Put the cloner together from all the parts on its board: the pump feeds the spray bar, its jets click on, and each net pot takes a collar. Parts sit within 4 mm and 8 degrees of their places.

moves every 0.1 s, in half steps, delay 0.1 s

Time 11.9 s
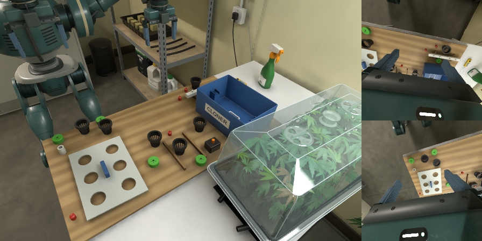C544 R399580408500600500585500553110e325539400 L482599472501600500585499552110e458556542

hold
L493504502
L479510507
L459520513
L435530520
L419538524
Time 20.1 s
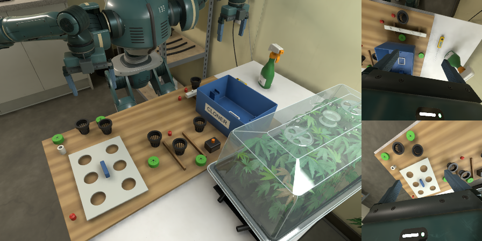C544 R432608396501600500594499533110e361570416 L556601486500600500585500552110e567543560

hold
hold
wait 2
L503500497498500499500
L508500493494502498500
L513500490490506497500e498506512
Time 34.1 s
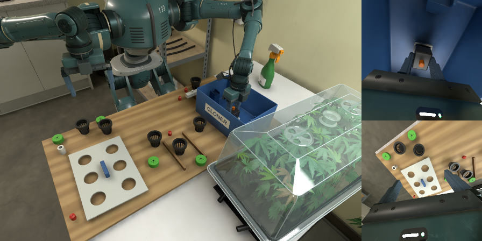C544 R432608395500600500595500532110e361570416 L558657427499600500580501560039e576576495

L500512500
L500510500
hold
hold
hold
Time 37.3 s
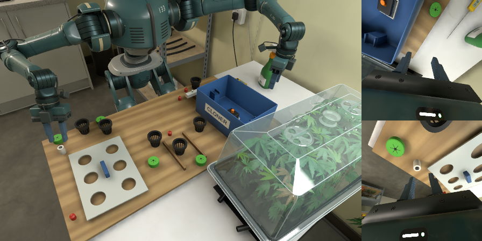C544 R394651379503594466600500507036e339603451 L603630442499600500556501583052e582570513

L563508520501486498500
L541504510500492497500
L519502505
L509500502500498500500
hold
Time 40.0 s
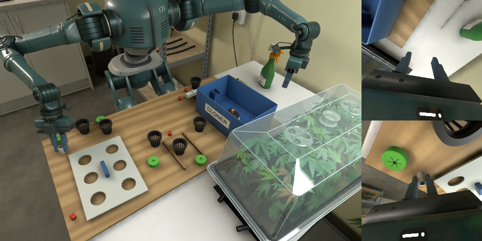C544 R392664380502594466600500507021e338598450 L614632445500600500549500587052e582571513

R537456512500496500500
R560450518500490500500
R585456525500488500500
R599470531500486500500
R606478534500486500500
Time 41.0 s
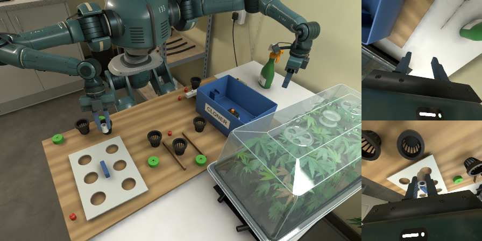C544 R438646393509594467596501528021e359581416 L614632445500600500549500587052e582571513

R606478534501484498500
R606478531501484498500
R606478531500484500500e614458451
R606478531500486500500e615460462
R606478531501486498500e615466475
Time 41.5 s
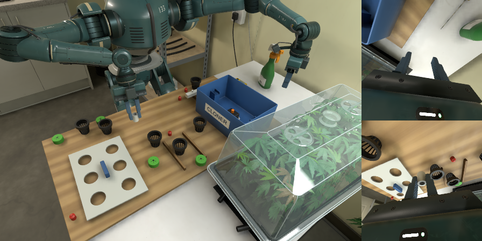C544 R463641400513594468592501539021e382572402 L614631445500600500549500587052e582571513

R606478531501484498500
R606478531500484500500
R606478531500484500500
R606478531498486499500
R607478530500486497500
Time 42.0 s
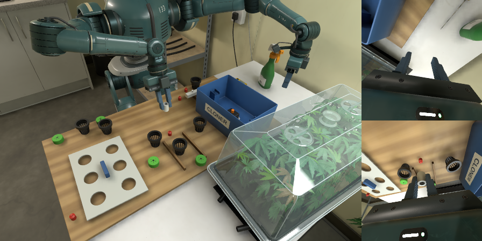C544 R492635408517594471586501551021e412565398 L614632445500600500549500587052e582571513

R607478530501484498500
R606478531500484500500e592488526
R606478531498486499500
R607478532498486499500
R607488532501486498500
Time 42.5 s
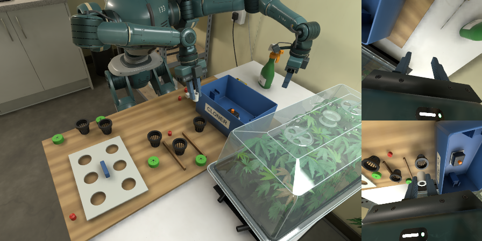C544 R523629418521594473577501563021e443563406 L614631445500600500549500587052e582571513

R607498530501484498500
R603520529498486499500
R598540528498486499500
R588560525500488497500
R576568520500490497500
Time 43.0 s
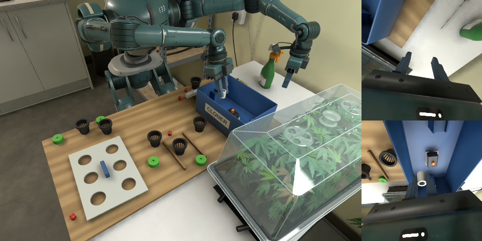C544 R547634425524594476570501572021e461570415 L614632445500600500549500587052e582571513

R553558514498492499500
R532538508
R516520503
R507510501500498500500
hold
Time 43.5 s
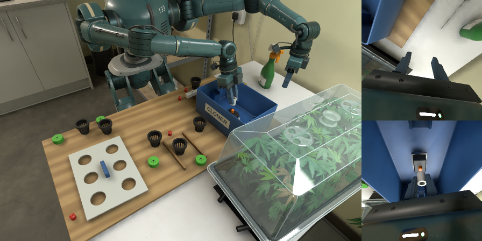C544 R558644428525594477566500575021e472579424 L614631445500600500549500587052e582571513

hold
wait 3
R503510493
R506520487
R506526489500500497500
R503524497
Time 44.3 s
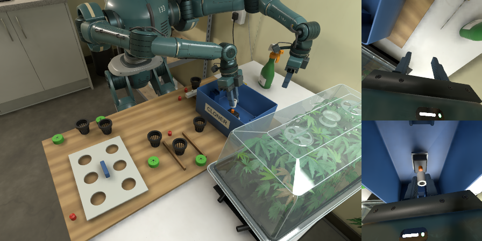C544 R559647426525594477566501575021e472582424 L614632445500600500549500587052e582571513

R500522500
R500516500
R500514500
R500514500
R501516498
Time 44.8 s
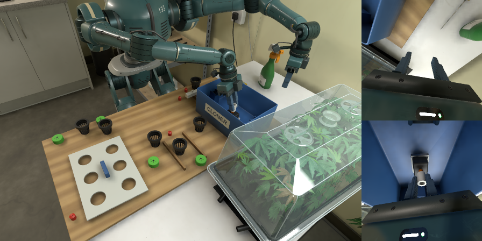C544 R559651426527594477566500575021e472584424 L614631445500600500549500587052e582571513

R501514498
hold
hold
hold
R501516498
R501522498
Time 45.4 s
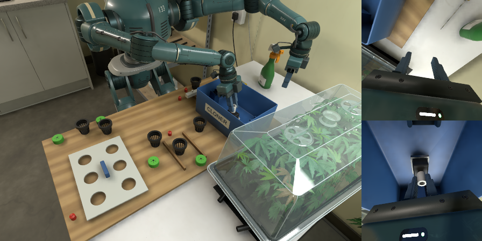C544 R559653426527594477566500575021e472585424 L614631445500600500549500587052e582571513

R503526497
R503524497
R504526495
R504530495
R504530495502500501500 L503504497500500500500
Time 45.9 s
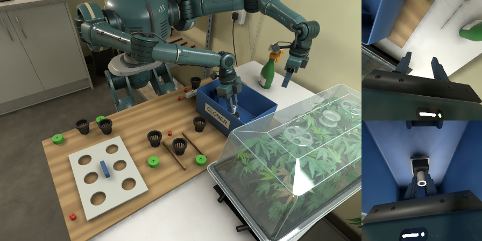C544 R559654426527593477566500575021e473586425 L613631445500600500549500587052e582571513

hold
hold
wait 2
R500516497
R500502497
R498496499
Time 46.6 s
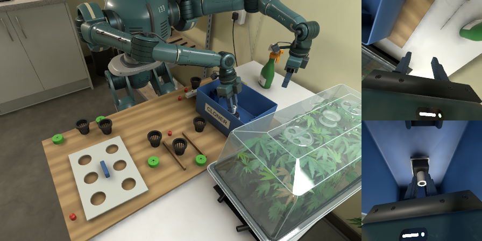C544 R559654426527593476566500575021e473586425 L614631445500600500549500587052e582571513

R498490499
hold
hold
hold
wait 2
R500506500
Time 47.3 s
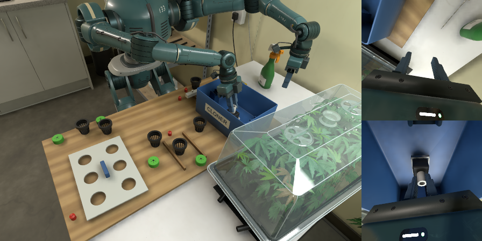C544 R559653426526594477566500575021e472585424 L614631445500600500549500587052e582571513

R500510500
R500508500
hold
hold
hold
R500502500500500500513 L487500507500494500482
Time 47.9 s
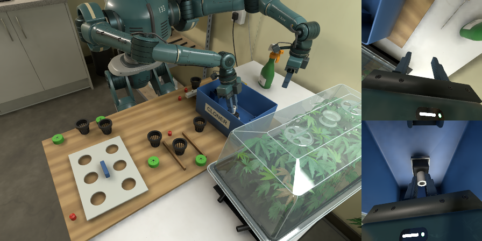C544 R559654426526594477566500575021e473586424 L614631445500600500549500587052e582571513

L467498515500486500500
L445496527500476500500
R500498500 L424496537500466500500
R500482500 L412494542500462500500
R497462497 L408494544501462498500
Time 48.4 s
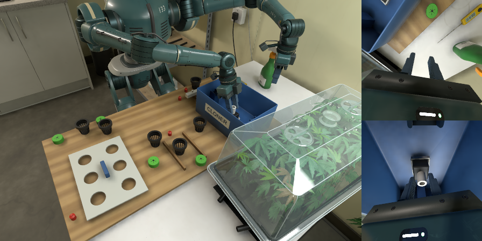C544 R559653426526594477566500575034e472585424 L598630452500600499528501596034e584568526

R488432490502506501500 L408494544501460498500
R475412480502512504500 L407496543500460500500e498488544
R458410463502518504500 L407496543500460500500
R441422452505524504500 L408496544500460500500
R424448441506532505500 L409498543502462501500
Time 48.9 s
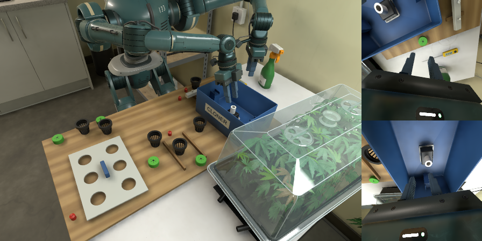C544 R552635420522594476573500568034e468575420 L576629462501600499496501600034e584566536

R416472435506536505500 L409500543502462501500
R413492433506536505500 L409500543500460500500
R411500431506536505500 L411504541500460500500e495488509
R410504433508538506500 L419520537500464500500
R411504431509538505500e432492466 L430540533500470500500
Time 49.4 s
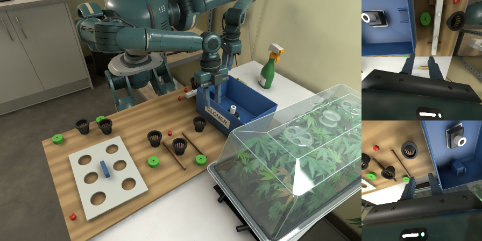C544 R529629404511597476591500542034e451569408 L552630473501600499462501592034e583565541

R411504431507538503500 L442568528502476501500e510528478
R411504431509538502500 L455584521502480501500
R411504431509538502500 L470574515500486500500
R413504433509538502500 L482548509e507524485
R413504435509538502500 L490524502499498502500e503522493
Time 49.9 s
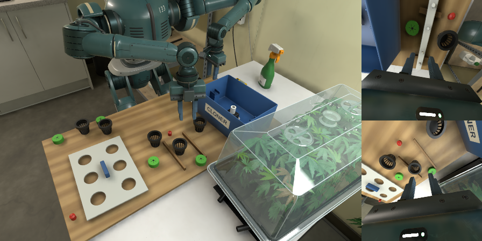C544 R503630384501599483600499504034e428568399 L539648479501600500446500584034e585571535

R413502433507538501500 L497510500499498502500e501518498
R413502433507538501500 L500504500500498500500e502510501
R413504433508538499500
R416504432508536499500 L500500500
R414504431508538499500
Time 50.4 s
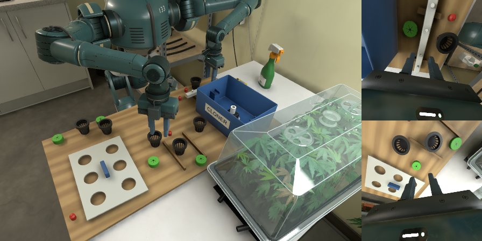C544 R483631368498599490596500473034e414570397 L539650480500600500445500583034e585574535

R415502434507538498500
R415504434508538496500e455506502
R416502432507536495500
R423502436505534497500
R441502452504526498500
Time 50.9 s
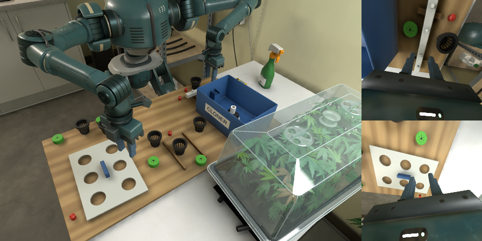C544 R460632351499600498582500443034e401573397 L539649480500600500445500583034e585574535

R463502470503516500500
R481500485501508498500
R492500494500504500500
R497500497
hold
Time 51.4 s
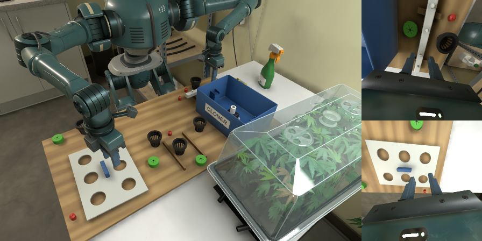C544 R452632345500600500575500434034e399575397 L539650480500600500445500583034e585574535

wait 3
L498510496
L495524493500498500500
L497544495
L498558499
L499548502e505534491
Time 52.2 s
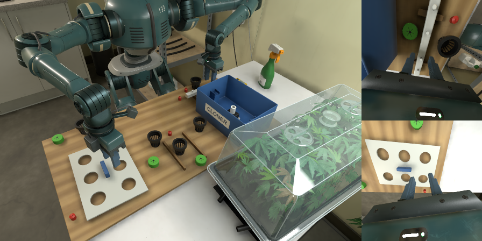C544 R452632345500600500575500434034e399575397 L538656478500600500444500583034e586577530

L500528500e504530501
L500512500
hold
L500500500
hold
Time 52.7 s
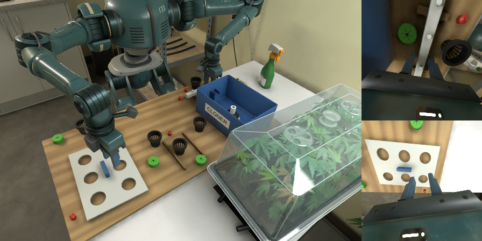C544 R452632345500600500575500434034e399575397 L538662479500600500444500583034e586581530

L500500500500500500466
hold
hold
hold
hold
hold
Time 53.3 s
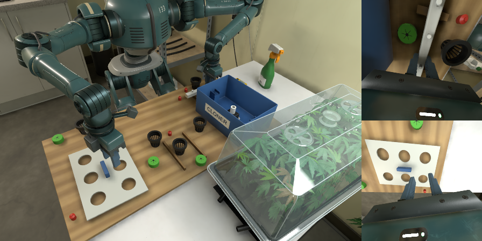C544 R452632345500600500575500434034e399575397 L538662479500600500444500583019e586581530

L500496500
L501482498500502500500
L504460495500504500500
L508432486500510500500
L513408477500518500500
L519396469500526500500
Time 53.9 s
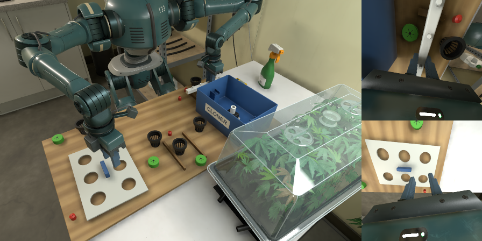C544 R452632345500600500575500434034e399575397 L539654477500600500447500585019e586578532

L520396465502530501500e492454501
L523412459502534501500
L525432456500536500500
L528456456500538500500
L528476456500538500500
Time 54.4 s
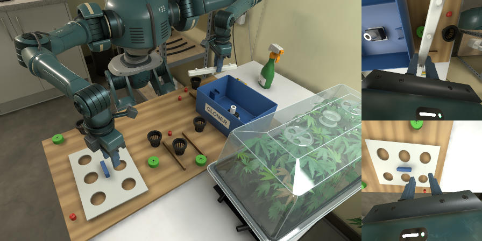C544 R452632345500600500575500434034e399575397 L545628467500600500476500597019e584568530

L526488454500538500500
L526494454500538500500
L526498454500540500500
L526502454499540502500e495496471
L526502454499538502500
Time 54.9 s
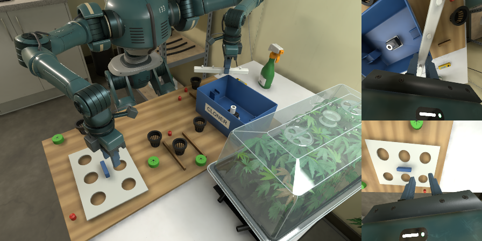C544 R452632345500600500575500434034e399575397 L553626455500600500512500599019e583567522

L526502454500538500500
L526504454500540500500
L526506454500540500500
L526506454499538502500
L526506454499538502500
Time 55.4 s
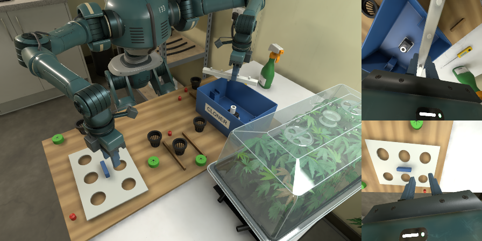C544 R452632345500600500575500434034e399575397 L560627443500600500546500589019e582569513

L528506456500538500500
L527506457500540500500
L525512456500540500500
L524518458500536500500
L518522468500526500500
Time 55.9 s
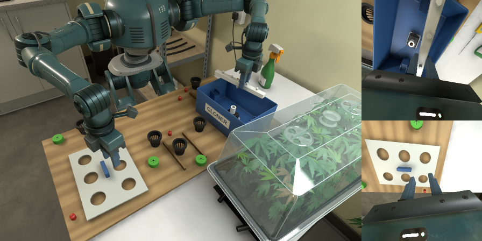C544 R452632345500600500575500434034e399575397 L566628432500600500571500570019e580571506

L512522479497518500500
L506516489
L504506495500504500500
hold
hold
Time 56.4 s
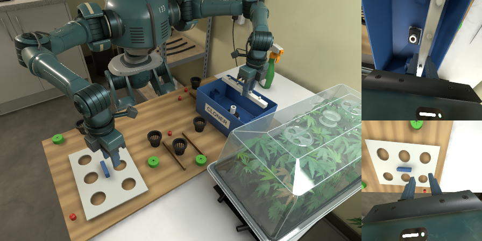C544 R452632345500600500575500434034e399575397 L569633427500600500581500559019e579574501

hold
hold
hold
L486506492498498499500e495492493
L473512483
L465518480497498500500
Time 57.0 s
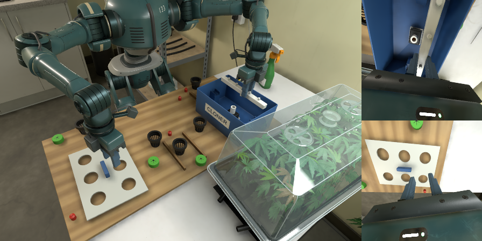C544 R452632345500600500575500434034e399575397 L567634426500600499581500559019e578573501

L469526481
L480542487497498500500
L491554495
L499544502
L502524501
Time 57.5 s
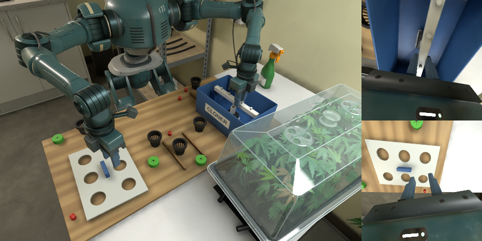C544 R452632345500600500575500434034e399575397 L562645423500600498580501560019e577578496

R500500500 L500512500
L500510500
L500506500
hold
hold
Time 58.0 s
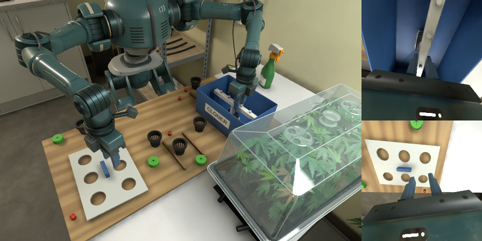C544 R452632345500600500575500434034e399575397 L562647423500600498580501560019e577579496

L500506500
L500512500
L500512500
hold
hold
L499504502502500501513
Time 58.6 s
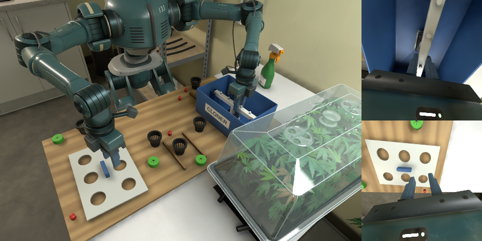C544 R452632345500600500575500434034e399575397 L562648423501600497580501560019e577579496

hold
hold
hold
L500498500
L500482500
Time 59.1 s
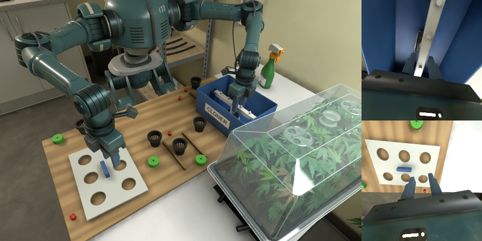C544 R452632345500600500575500434034e399575397 L562649423500600498580501560032e577580496

L497462500
L488442506500496500500
L473434517500494500500
L450444534500488500500
L427460549501482498500e504466524
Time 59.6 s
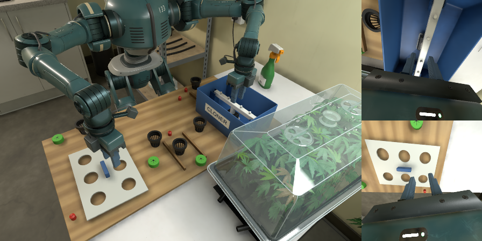C544 R452632345500600500575500434034e399575397 L558636425500600498578501563032e577575498

L411472559503480500500e501466518
L407476561502480501500
L404482562502478501500
L404488562501478498500
L404500562501478498500
